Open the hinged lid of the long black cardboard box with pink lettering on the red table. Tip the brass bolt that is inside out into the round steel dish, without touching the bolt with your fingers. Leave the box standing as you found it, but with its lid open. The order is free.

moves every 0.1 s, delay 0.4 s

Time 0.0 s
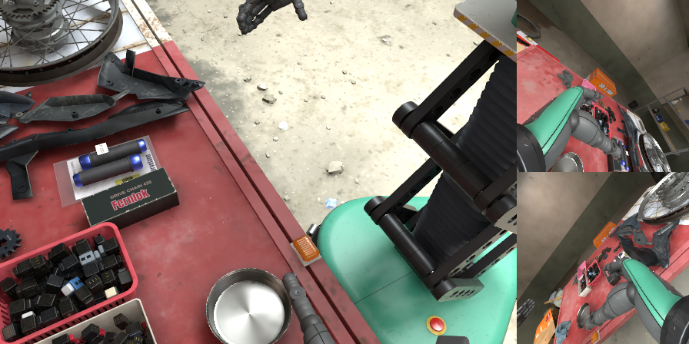C552 R505633445489517402403518514096t515488623i521606624m504606625r487607622l472604602e531542494 L497619293438514577576487564096t515512623i521394624m504394625r487393622l472396602e623614306

hold
R500500500 L500500500
Ri501500500r500489501l500498501
Ri502500500m501500500r500458494l502476507
Ri502500500m502500500r502437467l506446496 L500499500
R500499500m502500500r503449447l507439468
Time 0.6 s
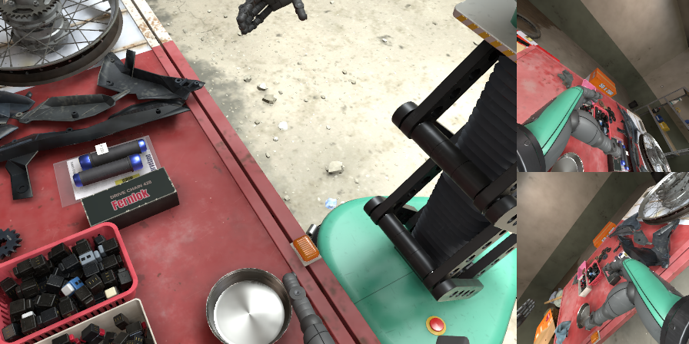C552 R505633445489517402403518514096t515488623i521606624m504606625r487607622l472604602e531542494 L497619293438514577576487564096t515512623i521394624m504394625r487393622l472396602e623614306

Rr502477457l505461455
Rl501489465 L500500500
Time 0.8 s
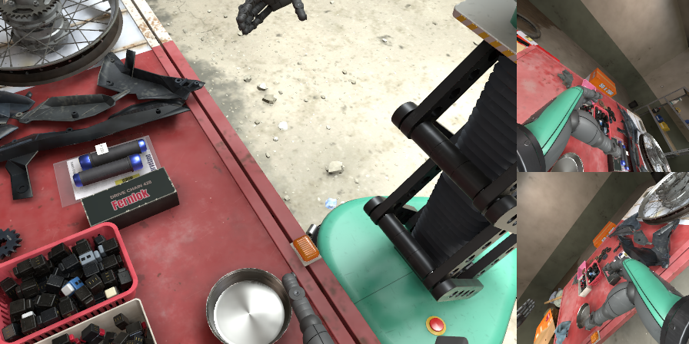C552 R505633445489517402403518514096t515488623i522605624m504606625r487590622l472598605e531542494 L497619293438514577576487564096t515512623i521394624m504394625r487393622l472396602e623614306

R500500500r500500496l500501484
Rr500500498
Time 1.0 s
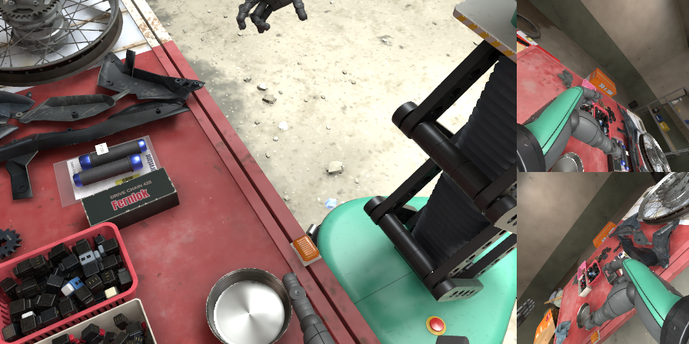C552 R505633445489517402403518514096t515488623i523605624m506606625r489543591l477550598e531542494 L497619293438514577576487564096t515512623i521394624m504394625r487393622l472396602e623614306

R501501499r500501495l501501497
R502503496499499499500r500501496
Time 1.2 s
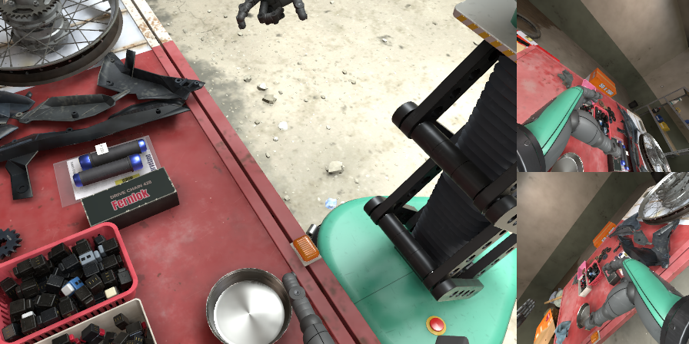C552 R505633445489517402403518514096t515488623i523606624m506606625r490539572l479537570e531542494 L497619293438514577576487564096t515512623i521394624m504394625r487393622l472396602e623614306

R504507490498496497500r500500498
R507511483497494495500r500500499
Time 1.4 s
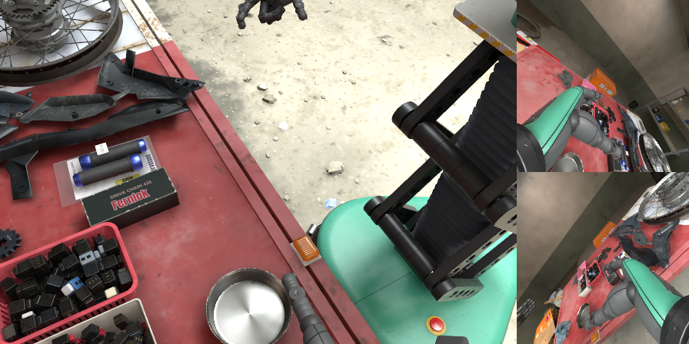C552 R505633445489517402403518514096t515488623i523606624m506606625r490539570l478539561e531542494 L497619293438514577576487564096t515512623i521394624m504394625r487393622l472396602e623614306

R510516477497492494500
R513520470498489493500
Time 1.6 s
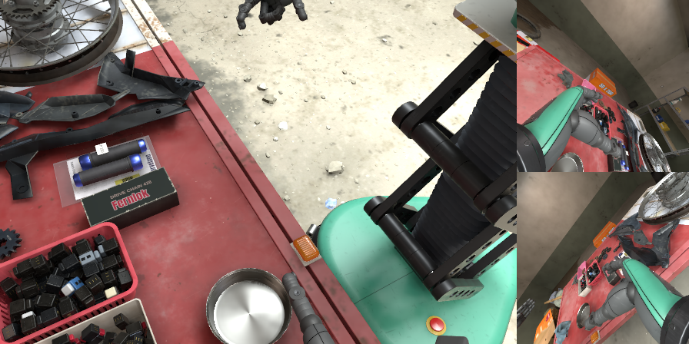C552 R505634444490517402403518513096t515488623i523606624m506606625r490540567l479539560e531542494 L497619293438514577576487564096t515512623i521394624m504394625r487393622l472396602e623614306

R514525465499487493500
R514528461500486493500
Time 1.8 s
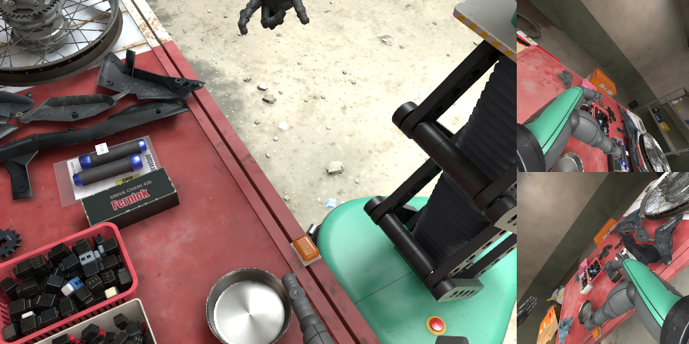C552 R506635442493516401403521510096t515488623i523606624m506606625r490540567l479540560e531543495 L497619293438514577576487564096t515512623i521394624m504394625r487393622l472396602e623614306

R512532458502486494500
R508535456506487495500
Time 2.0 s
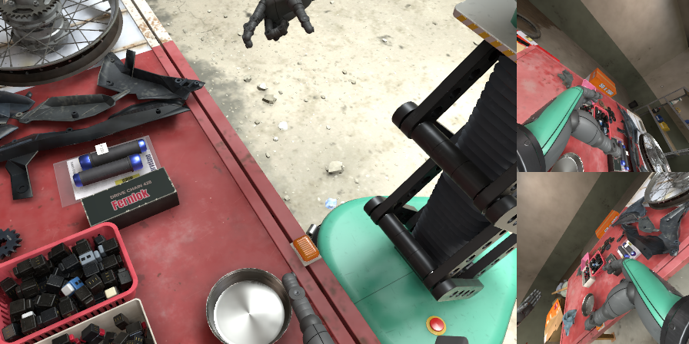C552 R510640435502513401404527501096t515488623i523606624m506606625r490540566l479540560e534549497 L497619293438514577576487564096t515512623i521394624m504394625r487393622l472396602e623614306

R502539455509489497500
R494541456513492499500e517546492
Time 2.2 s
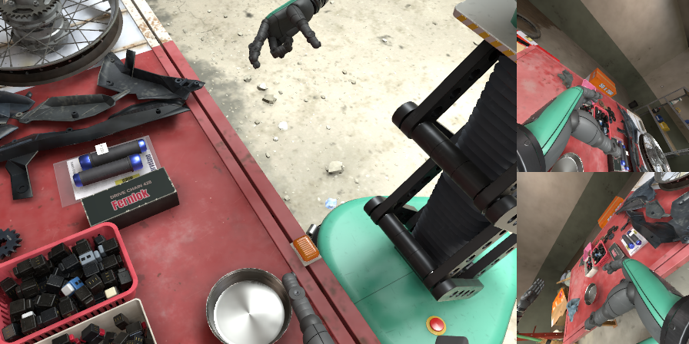C552 R513646427512512401405531492096t515488623i523606624m506606625r490540566l479540560e538555499 L497619293438514577576487564096t515512623i521394624m504394625r487393622l472396602e623614306

R483543458516496501500e518549487
R471542462519501504500e519550481
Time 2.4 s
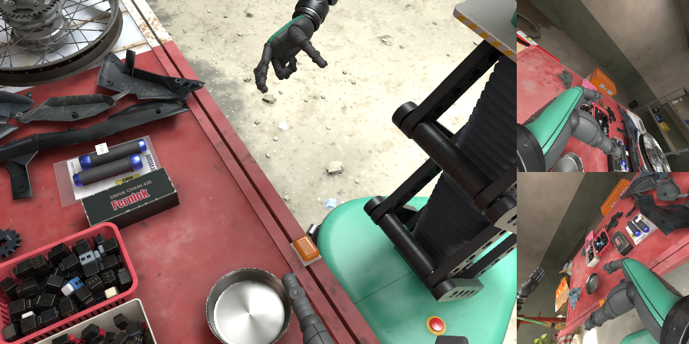C552 R515651421520513403407534486096t515488623i523606624m506606625r490540566l479540560e540560499 L497619293438514577576487564096t515512623i521394624m504394625r487393622l472396602e623614306

R460539466520507506500e518550475
R450534472521514507500
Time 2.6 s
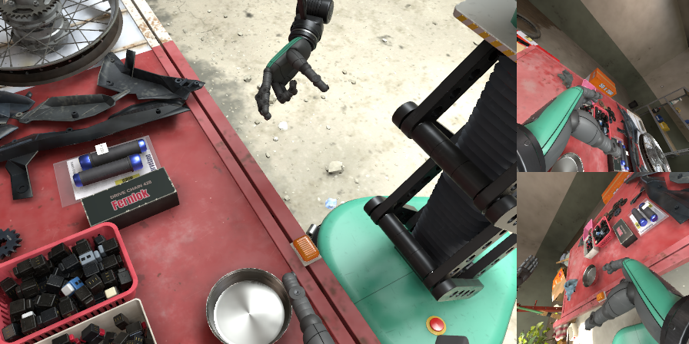C552 R515661409528521406409537481096t515488623i523606624m506606625r490540566l479540560e546574498 L497619293438514577576487564096t515512623i521394624m504394625r487393622l472396602e623614306

R443528478521519507500e516546465
R440519485520524508500e514542460
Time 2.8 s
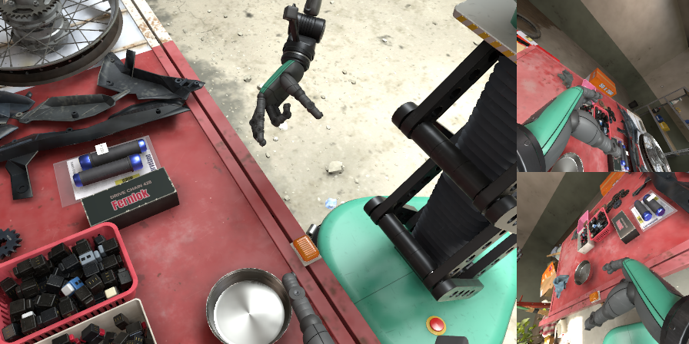C552 R510671401528532410409538485096t515488623i523606624m506606625r490540566l479540560e550584494 L497619293438514577576487564096t515512623i521394624m504394625r487393622l472396602e623614306

R440511492518528508500e513538456
R444503499516531508500e512534454
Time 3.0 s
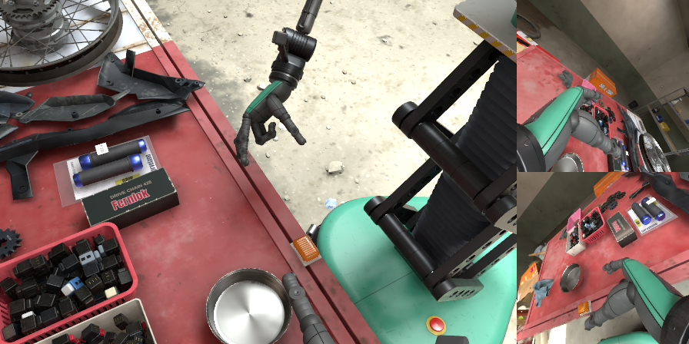C552 R503677397522542412407536494096t515488623i523606624m506606625r490540566l479540560e551589491 L497619293438514577576487564096t515512623i521394624m504394625r487393622l472396602e623614306

R451498503514531507500e510530453 L501500500
R458492507512531507500e508525454
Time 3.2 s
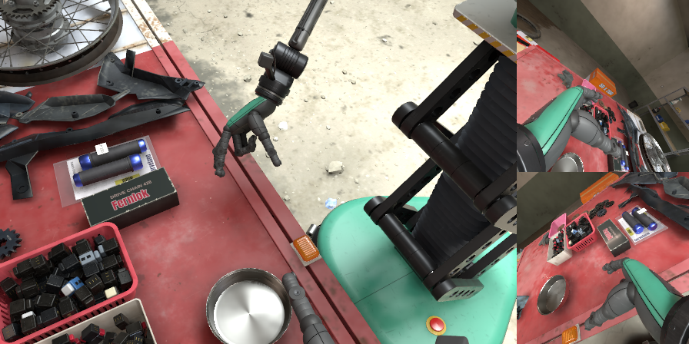C552 R487683392503558418406529517096t515488623i523606624m506606625r490540566l479540560e555603480 L497619293438514577576487564096t515512623i521394624m504394625r487393622l472396602e623614306

R467489509510530507500e506519456
R476487510508527507500e505514460
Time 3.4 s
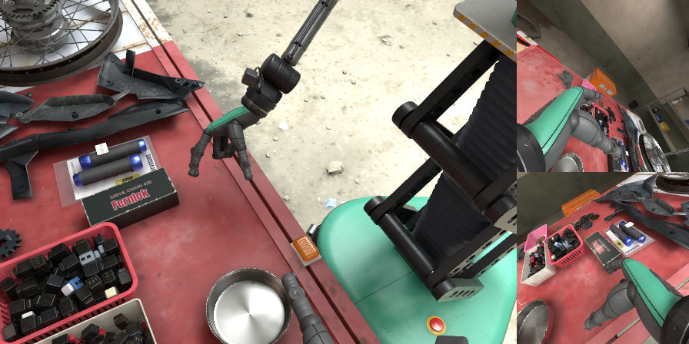C552 R477685392489564424409523533096t515488623i523606624m506606625r490540566l479540560e556606476 L497619293438514577576487564096t515512623i521394624m504394625r487393622l472396602e623614306

R484487509506524506500e505510464
R490488507505520505500e504507470
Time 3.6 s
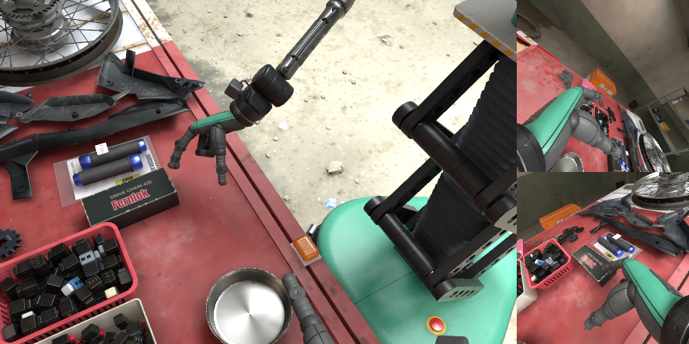C552 R467684393470570435417515554096t515488623i523606624m506606625r490540566l479540560e558612467 L497619293438514577576487564096t515512623i521394624m504394625r487393622l472396602e623614306

R494490505504516503500e502505476
R497492504502512502500e501503483
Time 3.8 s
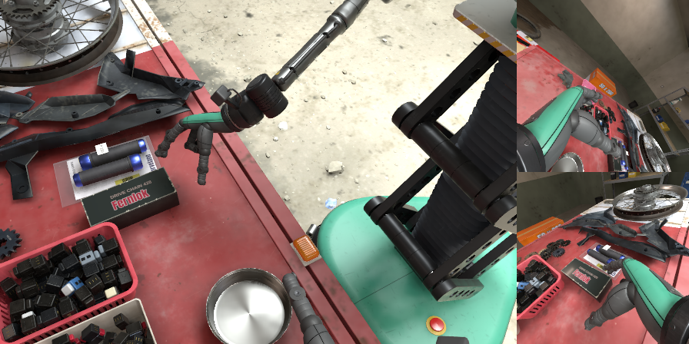C552 R459681396452572450432506573096t515488623i523606624m506606625r490540566l479540560e560617454 L497619292438514577576487564096t515512623i521394624m504394625r487393622l472396602e623614306

R499495503501507502500e501502490
hold
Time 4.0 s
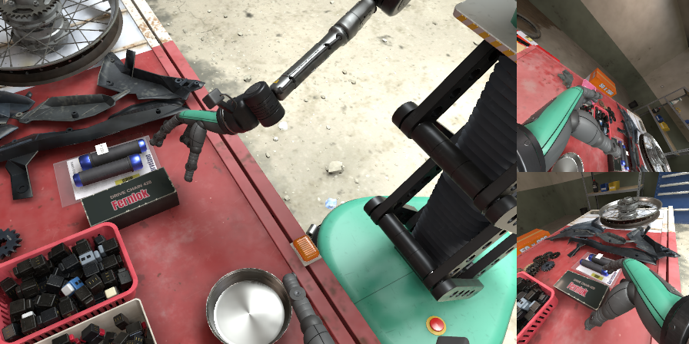C552 R456679398442571460444501583096t515488623i523606624m506606625r490540566l479540560e560619448 L497619292438514577576487564096t515512623i521394624m504394625r487393622l472396602e623614306

hold
hold
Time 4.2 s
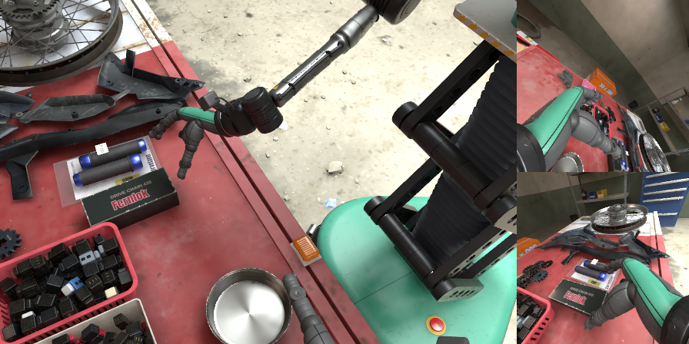C552 R455677399438571467451499587096t515488623i523606624m506606625r490540566l479540560e561620444 L497619292438514577576487564096t515512623i521394624m504394625r487393622l472396602e623614306

Rt500505501i500493501m500495500
hold
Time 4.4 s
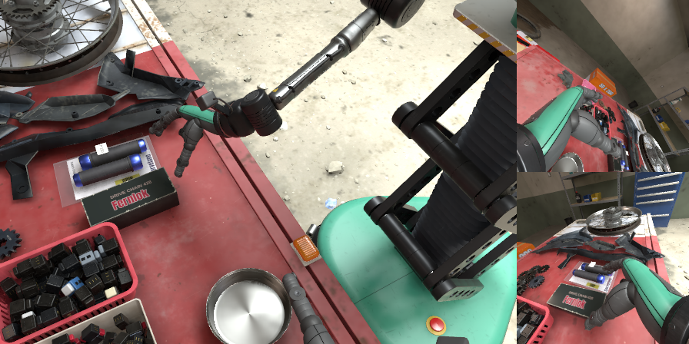C552 R455676399437571468454498589096t515488623i523606624m506606625r490540566l479540560e561620443 L497619292438514577576487564096t515512623i521394624m504394625r487393622l472396602e623614306

Rt500504501m500495500
Rt500503501m500499500
Rt500509502i500496501m500497501r500500499l500500499
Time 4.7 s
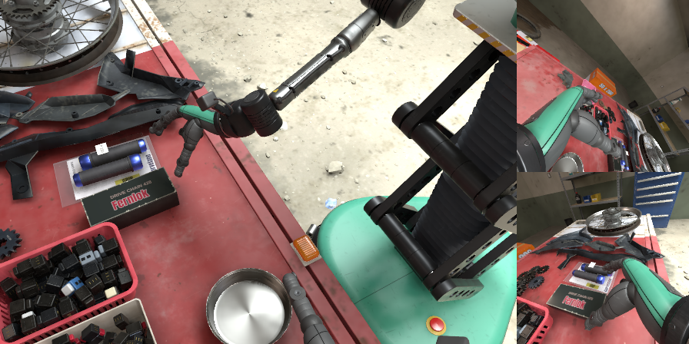C552 R455676399436570468454498589096t515488623i523605624m506606625r490540566l479540560e561620443 L497619293438514577576487564096t515512623i521394624m504394625r487393622l472396602e623614306

Rt500501500i500499500m500499500r501500500
Rt500506501i500497501m500496500r500500499
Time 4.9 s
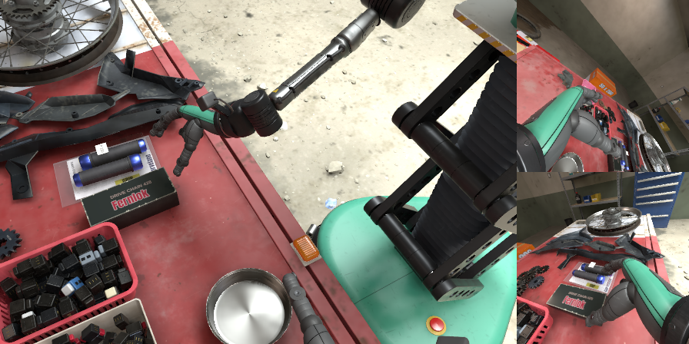C552 R455676399436570468453498588093t515493624i523599625m506601625r490540566l479540560e561620443 L497619292438514577576487564096t515512623i521394624m504394625r487393622l472396602e623614306

Rt500510501i500495501m500494500r500500497l500500497
Rt500498500i501502500m500499500r499500500l500499501
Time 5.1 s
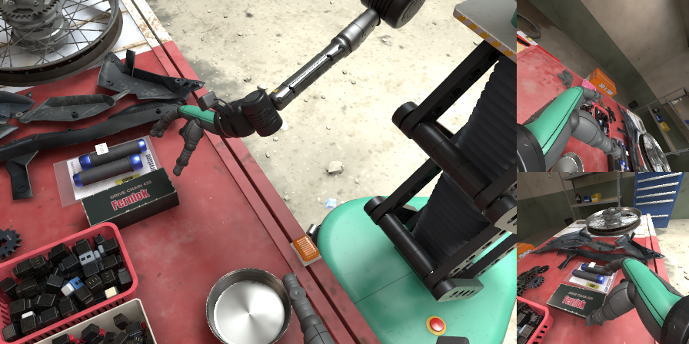C552 R455676399437570468453498588089t515495625i523598626m506601626r490540566l479540560e561620443 L497619292438514577576487564096t515512623i521394624m504394625r487393622l472396602e623614306

Rt500495499r500500501
Rl500500502
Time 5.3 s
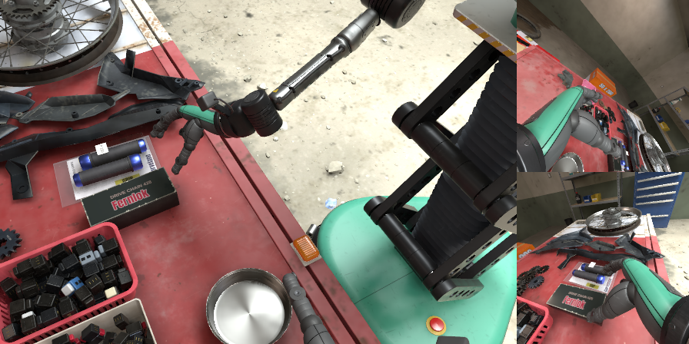C552 R455676399437571468453498588086t515497625i523596626m506599626r490540566l479540559e561620443 L497619292438514577576487564096t515512623i521394624m504394625r487393622l472396602e623614306

R498504499t500496499m500500499
R494513496t500502500i500499500m500497500r500500499l501501498
